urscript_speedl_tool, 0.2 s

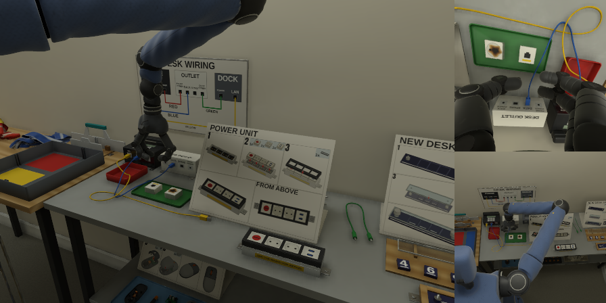R -266 476 1088, -5 100 3, -93 -6 36, 28, tips 0 -26 158, 15 25 160, -15 25 160. Base. Camera 593, 0 38 92, 100 0 0

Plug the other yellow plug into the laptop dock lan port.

speedl(in_tool([0.117, -0.211, -0.011, 0.06, 0.01, -0.04]), a=5)
rq_move(199)
set_thumb([0.000, -0.007, 0.000])
set_index([0.000, 0.007, 0.000])
set_middle([0.000, 0.007, 0.000])
set_base([0.000, 0.000, 0.00])
